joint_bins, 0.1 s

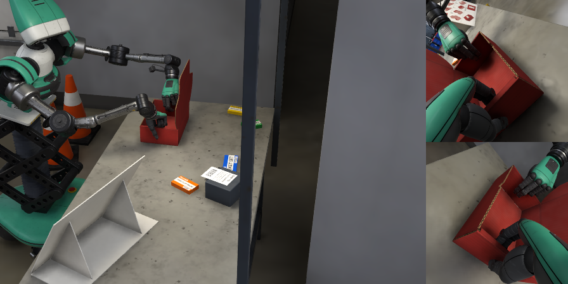R joints 75 21 -38 62 75 -86 -70, 659 -118 824, 17 -4 -98, -2 100 -4, 4, tips 13 35 124, 22 53 122, 7 54 122, -10 44 55, -22 42 51. L joints 81 29 -54 63 92 -78 -71, 654 120 825, 17 -2 -98, 3 100 -2, 3, tips 18 -34 124, 23 -53 124, 7 -51 124, -10 -43 56, -22 -42 51. Torso joints 153. Base. Camera 1334 -2131 2071, -18 84 -52, 98 21 0

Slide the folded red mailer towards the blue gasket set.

128 127 128 127 128 128 128 0 128 128 128 128 128 128 128 128 128 128 128 128 128 128 128 128 128 128 127 128 128 127 0 128 128 128 128 128 128 128 128 128 128 128 128 128 128 128 128 140 123 127
